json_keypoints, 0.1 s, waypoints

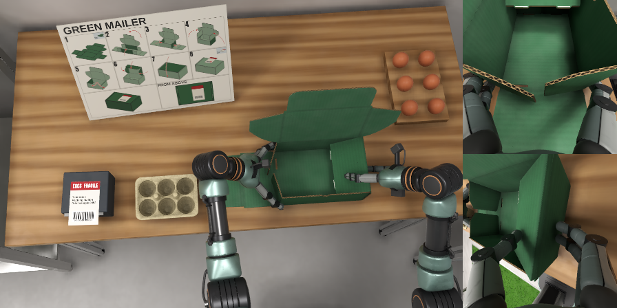R 583 -107 71, 31 53 -79, 16 -85 -50, 53, tips 0 -37 146, 12 34 147, -12 33 147. L 612 104 30, 0 -76 -65, -100 4 -5, 126, tips 0 86 139, 12 -84 139, -12 -81 143. Base. Camera 296 260 1322, 29 -3 -96, -9 -100 0
{"right": {"points": [545.8, -169.8, 166.1, 577.4, -75.6, 89.6, 589.5, -138.0, 52.9], "thumb": [0.0, -37.1, 146.0], "index": [11.5, 33.5, 147.4], "middle": [-11.5, 33.4, 147.3]}, "left": {"points": [612.0, 195.1, 108.4, 539.6, 106.9, 26.6, 685.4, 101.7, 33.5], "thumb": [0.0, 86.4, 138.6], "index": [11.5, -83.7, 139.5], "middle": [-11.5, -80.7, 142.6]}, "base": [0.0, 0.0, 0.000]}

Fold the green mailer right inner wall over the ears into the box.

{"right": {"points": [539.2, -155.5, 158.8, 579.9, -80.1, 69.9, 588.4, -133.3, 47.7], "thumb": [0.0, -27.7, 144.8], "index": [11.5, 28.0, 146.0], "middle": [-11.5, 27.7, 145.8]}, "left": {"points": [612.4, 193.9, 107.0, 539.7, 105.9, 25.2, 685.5, 100.2, 32.0], "thumb": [0.0, 74.3, 144.4], "index": [11.5, -71.7, 144.5], "middle": [-11.5, -71.6, 146.4]}, "base": [0.0, 0.0, -0.001]}
